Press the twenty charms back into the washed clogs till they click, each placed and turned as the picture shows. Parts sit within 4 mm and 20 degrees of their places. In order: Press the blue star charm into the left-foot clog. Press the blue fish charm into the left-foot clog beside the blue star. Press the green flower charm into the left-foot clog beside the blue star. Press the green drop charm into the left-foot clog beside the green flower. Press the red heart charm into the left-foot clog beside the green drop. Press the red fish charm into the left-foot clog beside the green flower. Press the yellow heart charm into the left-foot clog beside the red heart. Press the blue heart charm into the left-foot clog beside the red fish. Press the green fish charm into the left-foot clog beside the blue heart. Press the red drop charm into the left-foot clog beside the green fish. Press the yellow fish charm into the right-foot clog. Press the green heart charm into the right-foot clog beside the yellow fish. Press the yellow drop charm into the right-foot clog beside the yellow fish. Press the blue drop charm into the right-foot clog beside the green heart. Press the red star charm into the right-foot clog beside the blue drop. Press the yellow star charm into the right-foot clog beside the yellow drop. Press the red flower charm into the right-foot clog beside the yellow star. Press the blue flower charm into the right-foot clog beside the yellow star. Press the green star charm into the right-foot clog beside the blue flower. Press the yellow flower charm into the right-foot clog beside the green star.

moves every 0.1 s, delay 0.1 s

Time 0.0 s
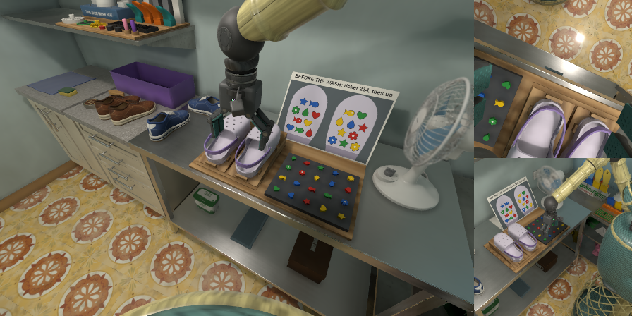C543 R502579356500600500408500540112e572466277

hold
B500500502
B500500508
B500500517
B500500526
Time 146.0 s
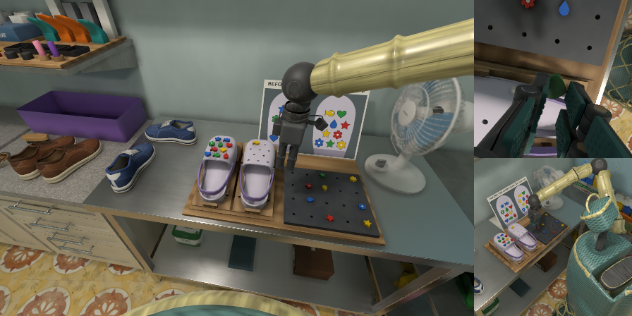C543 R535603365500600499473499404019e619501293

R476502556501496500500
R478506552501496500500
R479507546501496500500
R484507535501497500500e478518523
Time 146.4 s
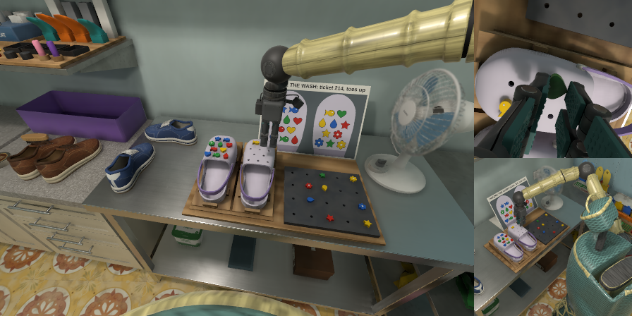C543 R525603388500600499479499402019e606509308

R489506525
R495503513
hold
hold
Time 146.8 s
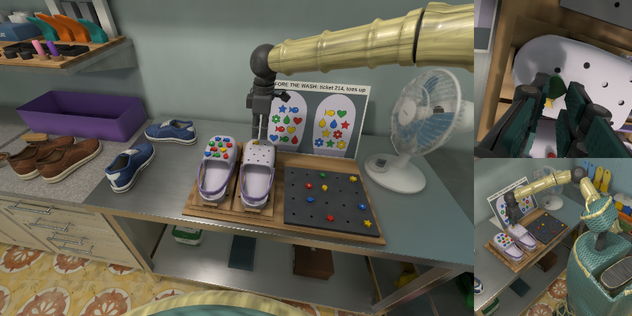C543 R520605399500600499482499402019e598514315

hold
hold
hold
R499501500
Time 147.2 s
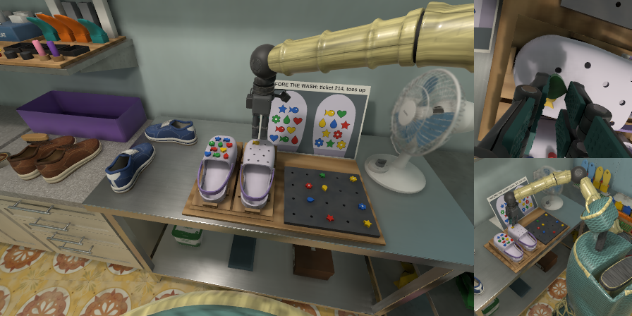C543 R520605399500600500482500402019e599514315

hold
R501501501
hold
R500500500
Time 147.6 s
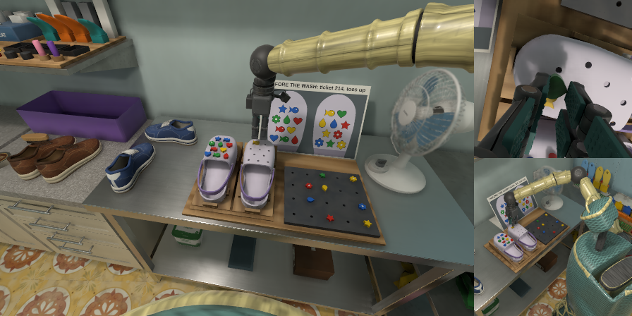C543 R521605400500600500482500402019e599514315

hold
R500502499
R504506498
R506510498
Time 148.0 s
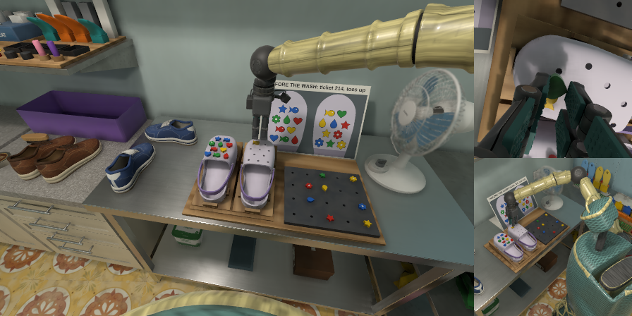C543 R521606399500600500482500402019e599515315

R504511499
R500510500
R499508500
R499505499
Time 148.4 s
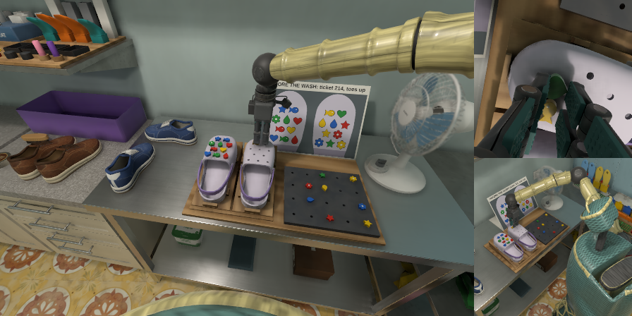C543 R522611399500600500482500402019e600516316

R500502499
hold
hold
hold
R500500500500500500516
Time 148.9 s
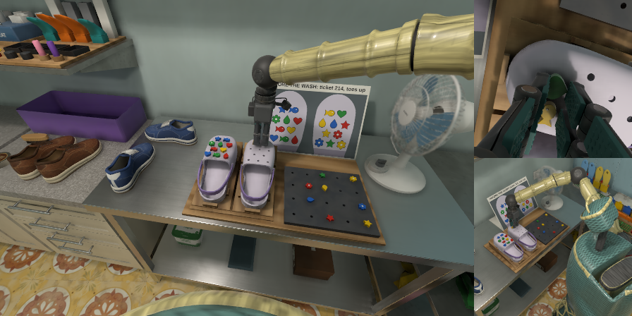C543 R522611399500600500482500402019e600516316

hold
hold
hold
R498498500501500503500
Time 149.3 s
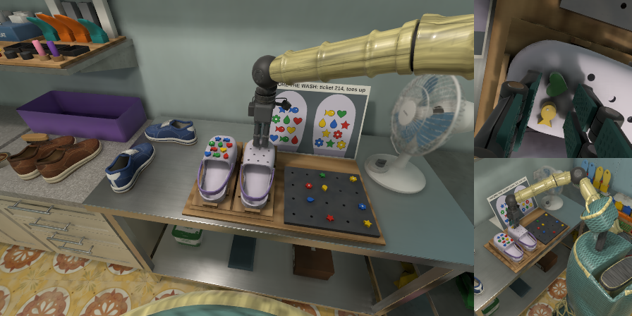C543 R522612399500600500482500402035e600516316

R496494501502500509500e520510496
R497494501502500510500e522511496
hold
hold
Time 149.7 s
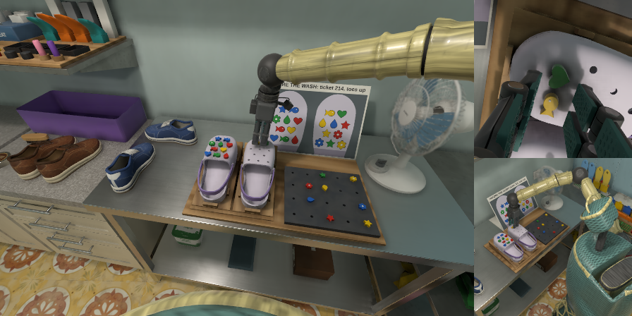C543 R521610400490599502482500402035e605519315

R497500500
hold
R501499500500500501500
R501499500500500501465
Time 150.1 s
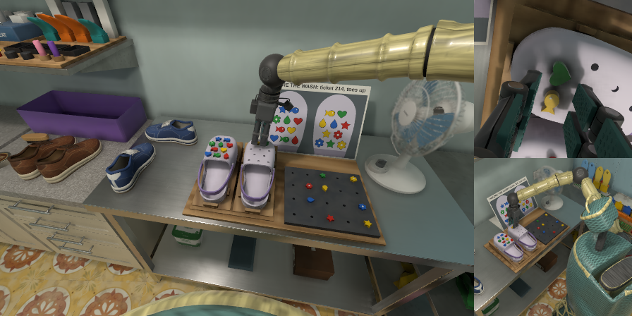C543 R521610400490599502482500402035e606519315

R500500500
R499500500
hold
R500501500
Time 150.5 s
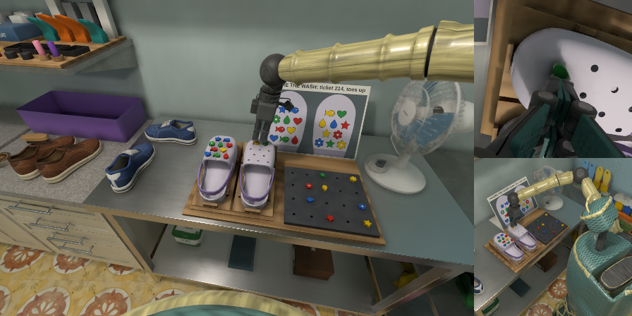C543 R521610400489599502482500402000e606520315

R499506500
R499512499
R499514499
R500514499
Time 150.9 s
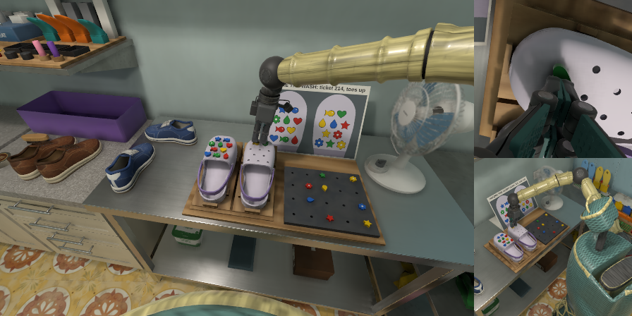C543 R521612400489599502482500402000e606520315

R500503500
R500490500e502498497
R501488499e504499497
R501492498
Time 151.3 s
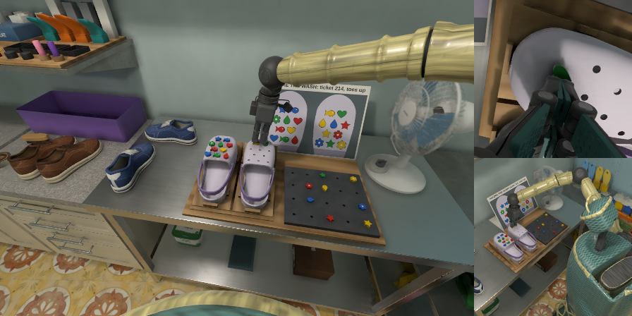C543 R521609399489599502482500402000e606519314

R499498499
hold
R499500501
hold
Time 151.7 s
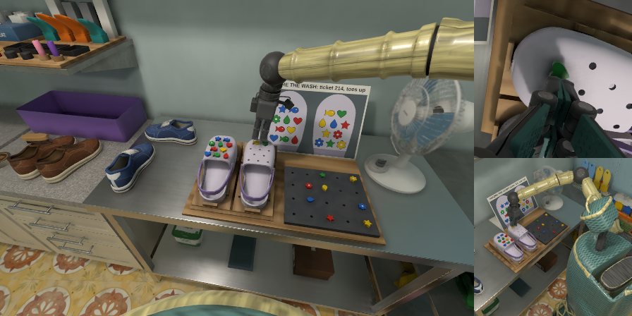C543 R521609399489599502482500402000e606519314

hold
R500499500
R500499500
hold
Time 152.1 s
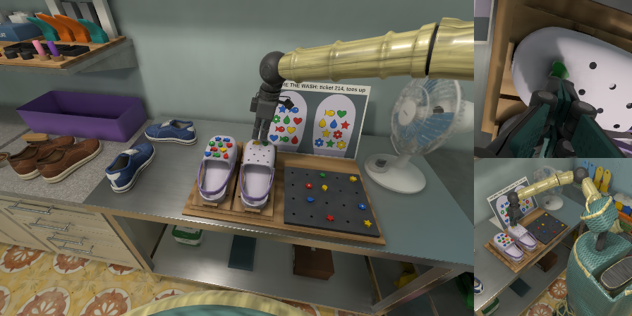C543 R521608399489599502482500402000e606519314

hold
hold
R517497491499491494535
R535495480499481488500
R545496474500476491500e528493479
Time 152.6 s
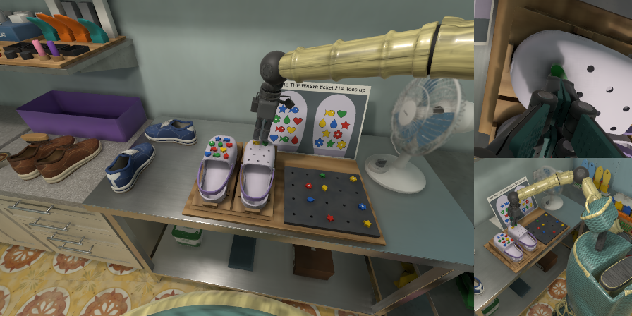C543 R526607397495600501491500400005e608515311

R548500472500475497500e544504475
R551507472499474500500e549509472
R550511472499473500500e548512471
R547515472500473499500e545516471
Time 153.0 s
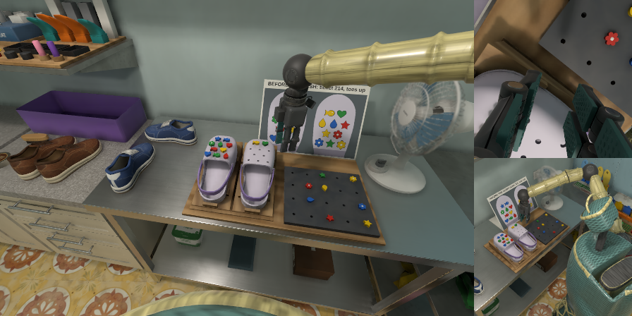C543 R544608386500600501524501403035e623517302

R546519473500474499500e542518471
R544526474499474500500e539521473
R542530476499474500500e535523475
R534533481500476499500e528523481
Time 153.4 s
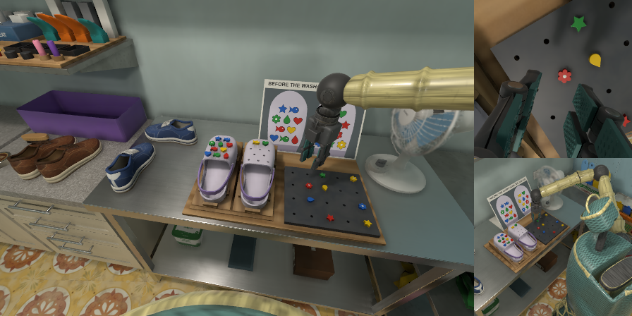C543 R564617374500600501561501421035e642525290

R525534485500479499500e521522487
R515530491499483500500e513518494
R507523496499488500500e506514500
R502512499500494499500
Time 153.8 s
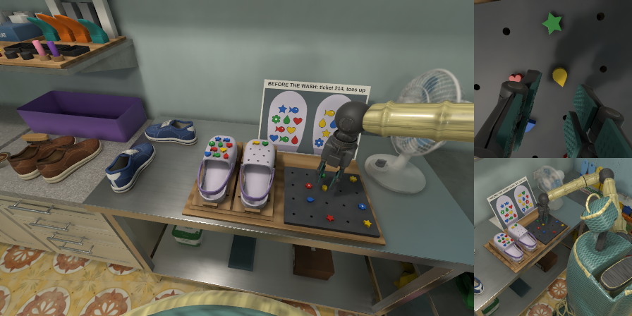C543 R576632367500600500584500446035e652536283

hold
R499499500500500500500
hold
R499502500
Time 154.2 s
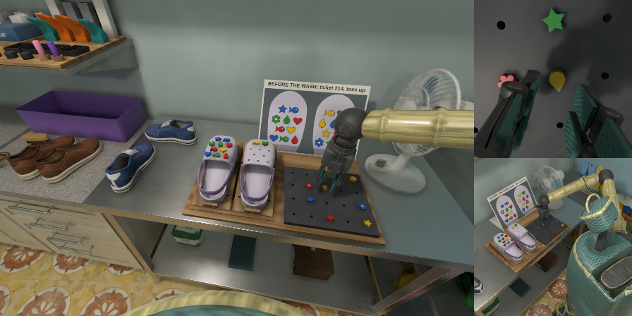C543 R577634367500600500586500449035e652536284

R499510500500498500500
R500517499500496500500
R500517500500497500500
R500511500
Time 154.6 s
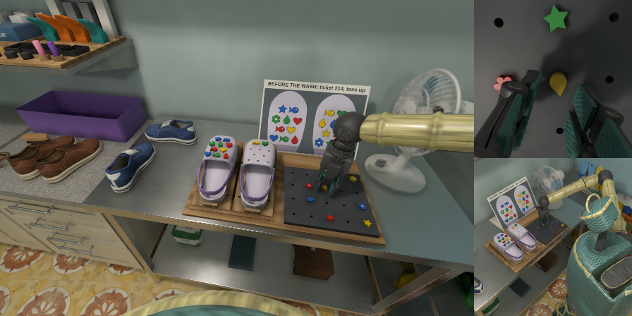C543 R577639367500600500587500452035e652539285

R499505500
hold
hold
hold
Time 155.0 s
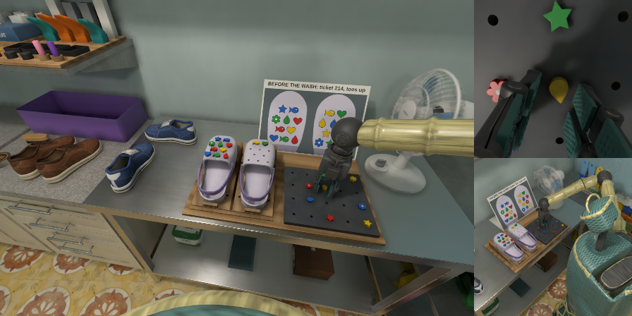C543 R577641367500600500588500452035e652539286

R500500500500500500478
hold
hold
R500500500500500500494
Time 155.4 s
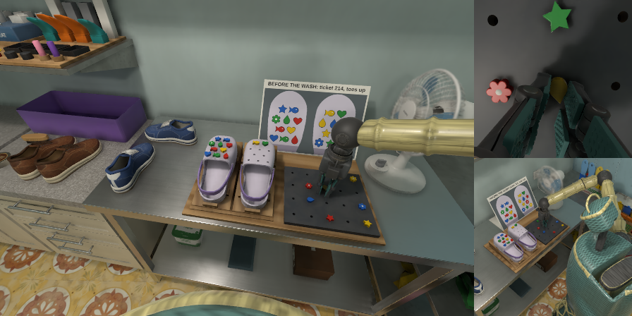C543 R577641367500600500588500452017e652539286

R500493500e502500497
R500481500e502494494
R498472500500507500500e499487494
R495470501500521500500e496482496
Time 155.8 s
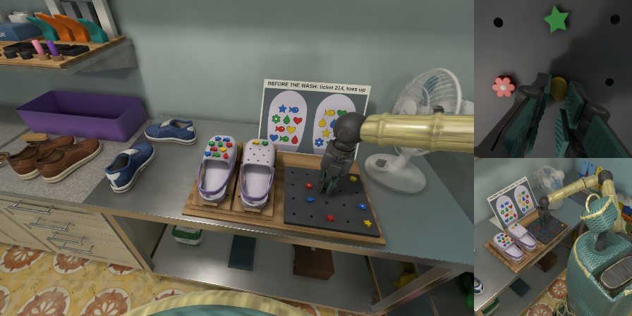C543 R576634367500600500586500448017e652536284

R491471504500533500500e490478500
R486472508499540500500e485476505
R480473510499542500500e480475510
R476475512500543500500e477474512
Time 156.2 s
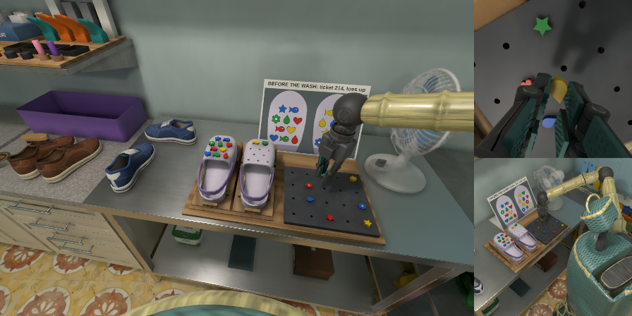C543 R571622370500600500545500411017e646526285

R474479512500543500500e475476513
R473481513500543500500e472477514
R472483515500543500500e469477515
R469484515500543500500e466477516
